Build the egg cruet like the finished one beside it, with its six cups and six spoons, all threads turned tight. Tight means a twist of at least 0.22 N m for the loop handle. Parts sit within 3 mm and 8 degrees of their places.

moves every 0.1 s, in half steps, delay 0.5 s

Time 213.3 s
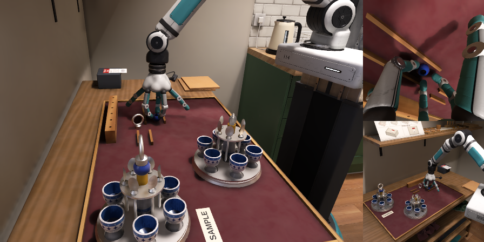C527 R480604460498600492497491400039t500472646i612464629m516522646r483522646l388463629e552469474

Rt500501500m499500500r501499500
Rt500504498i498500502m498498498r502497498l502501502
Rt500506497i495502505m497496497r503496497l506502505
R502494500t500505497i494502505
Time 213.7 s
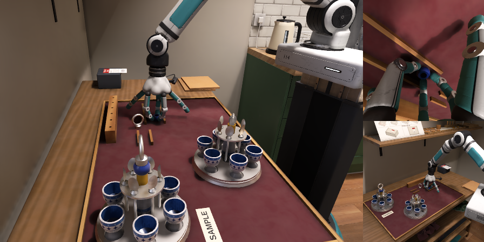C527 R480605460498600491497491400030t500477647i612464629m513518647r487518647l388463629e552470474

R504474498t500506498i494502505m497495498r503496498l506502505
R510452492i494502505l506502505
R529428469500508500500i494502505l506502505
R549416443500518500500t500506497i494502504l506502504
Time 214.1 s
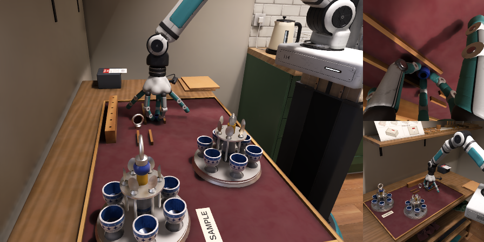C527 R480605460498600492497491400028t500478647i611464631m513518646r487517647l390464631e552470474

R566420424500528500500i497501502l506502504
R574434416500534500500i498500501
R578446412500540498500i497501502r503495498l505502503
R582450412500544498500
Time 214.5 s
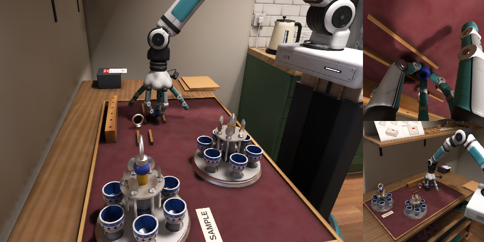C527 R483596457498600491494491401027t500478647i604467637m513517647r487517647l397466637e557463473

R584454412500546500500
R584454412500546500500
R584454412498548498500
R580452412498548498500
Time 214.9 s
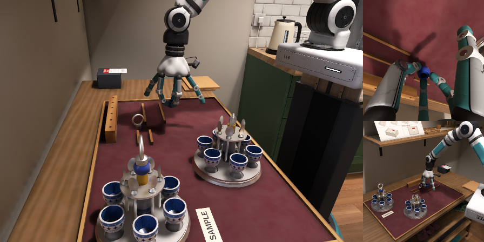C527 R498581439496600493470492405027t500478647i599468640m513517647r487517647l403468641e572449466

R576448412498544500500
R570442412498540500500
R556442421498534500500
R538452433498528500500
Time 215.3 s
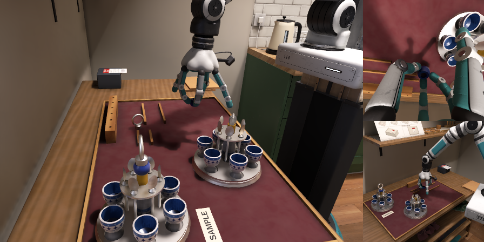C527 R517571420493600495439492421027t500478647i597469641m513517647r487517647l405469643e587440460

R521488454498520500500
R509524478498512500500
R500534492498506500500
R500528500
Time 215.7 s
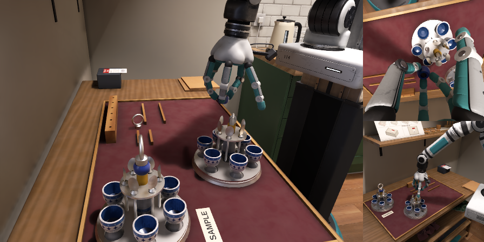C527 R532560401491600497418491443027t500478647i597469641m513517647r487517647l405469643e599436457

R502514504498500500500
R502504504
hold
hold
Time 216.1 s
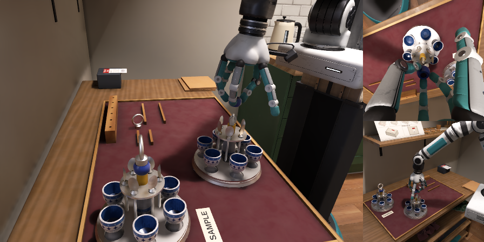C527 R535562394490599497412490453027t500478647i597469641m513517647r487517647l405469643e598437453

hold
hold
R500498506
hold
hold
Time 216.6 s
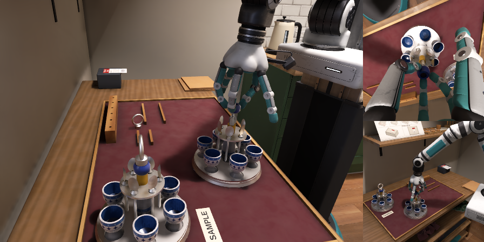C527 R535564393490599497412490453027t500478647i597469641m513517647r487517647l405469643e597438452

hold
R502510502
R502522502502500498500
R502530502
R502530502
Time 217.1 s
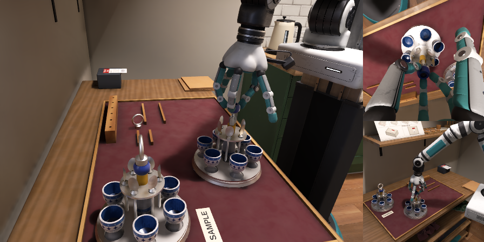C527 R534564394490599497412490453027t500478647i597469641m513517647r487517647l405469643e597438452

R502526504
R500520504
R500510502
R502502502
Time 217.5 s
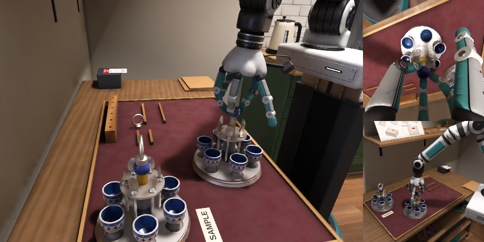C527 R535568394491600498412491453027t500478647i597469641m513517647r487517647l405469643e595440450

hold
hold
Rt500504498i499500500m498496498r502497498l501500500
R500500502t500502499m499499499r501499499
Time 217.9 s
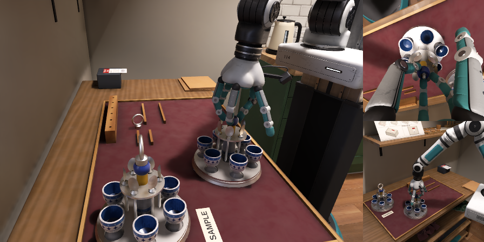C527 R535573394491600498412491453027t500478647i597469641m513517647r487517647l405469643e593441448

Rt500499500i501500500m500501500r500501500l499500500
Rl499500500
Rt500499500m501501500r499501500
R500496504r499500500
R500480504500494500500t500498500i499500500m501501500r499501500
R500464502502484500500t500495500i503499497m503504500r496505500l497499498
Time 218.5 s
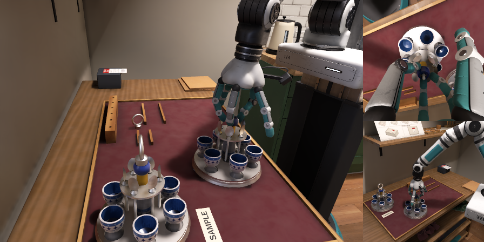C527 R535573394491600498412491453029t500477647i597468641m513518647r487518647l406470643e593441448

R500462500504452500500t500492500i509497493m505507500r495508500l490496493
R498468496506422498500t500490500i510496492m506509500r494509500l488496491
R500476492508410496500t500489500i511496492m507509500r493509500l488496491
R506484488508410496500t500489500i508497494m507509500r493509500l491497493
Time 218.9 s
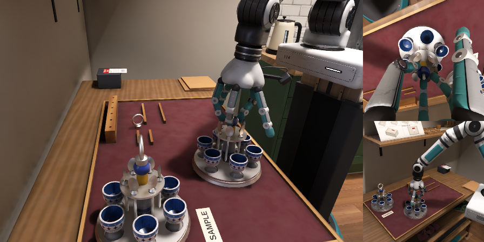C527 R534572394491600498413491451031t500476647i597469642m514519647r486518647l405469643e594441449

R506492494504422496500t500489500m507510500r493510500
R504496504502436498500t500489500i502499498m507510500r493510500l497499497
R500506512504430498500i501500499
R498514514504416496500i502500498m503504500l499500499
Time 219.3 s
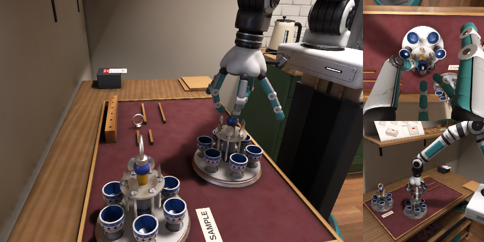C527 R534565393494600498447495415053t500464647i607465634m520528647r480528647l394466635e595439450

R496524512502416496500
R496528510502426496500i503499497
R500530508502452498500
R500528504
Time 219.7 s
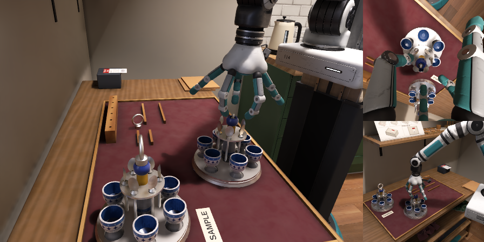C527 R535565392496600499501499400080t500451647i611464631m528539647r472539647l389464630e595440450

R502526502
R502522502
R502518504
R500512502
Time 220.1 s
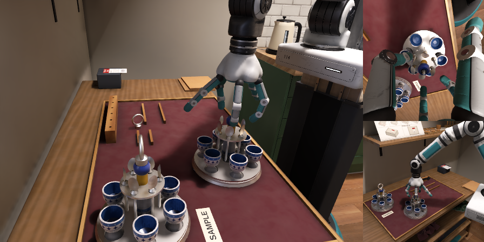C527 R534571394500600500551500414083t500450647i611464631m529540647r471540647l388464629e591443448

R500506502
hold
hold
R502498498
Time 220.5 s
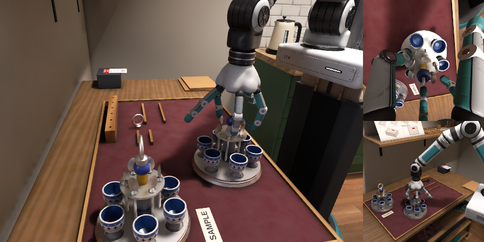C527 R534577394500600500552500415083t500450647i612464630m529540647r471540647l388464629e589445446

R504498494
R504498494
R504498496
R506498498
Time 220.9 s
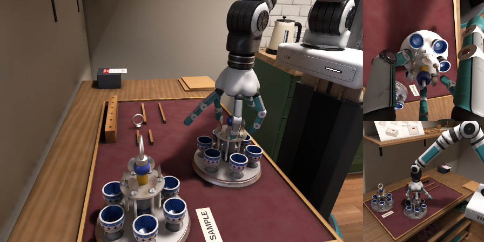C527 R534578394500600500552500415083t500450647i612464630m529540647r471540647l388464629e589445445

hold
hold
hold
R498498506
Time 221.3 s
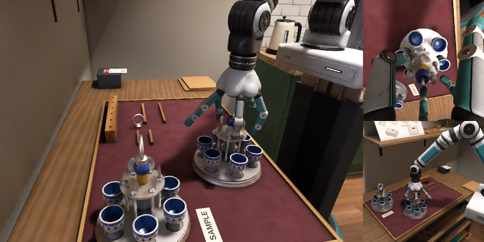C527 R535578392499600500552500415083t500450647i612464630m529540647r471540647l388464629e589445445

R496498508
R496498508
hold
hold
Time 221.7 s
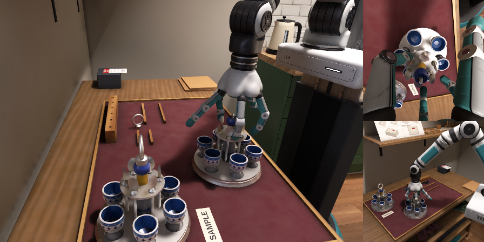C527 R535578392499600500552500415083t500450647i612464630m529540647r471540647l388464629e589445445

hold
R486498494498500498500
R476498485
R482498488500500500500
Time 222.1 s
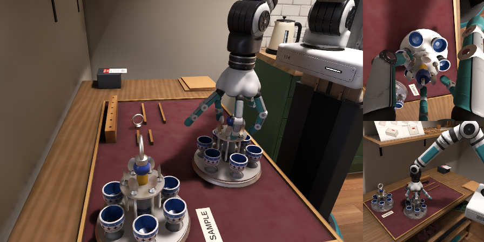C527 R535578393500600500552500415083t500450647i612464630m529540647r471540647l388464629e589445445

R498498494
R506498496
R504498496
R502498496
hold
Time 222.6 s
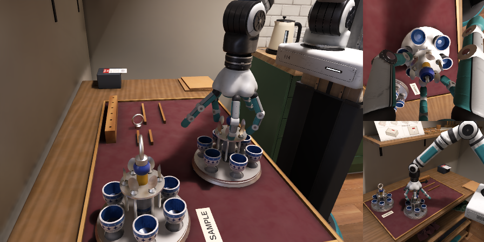C527 R531578391501600500552499415083t500450647i612464630m529540647r471540647l388464629e586447443

hold
R500498502
R498498506
R496498508
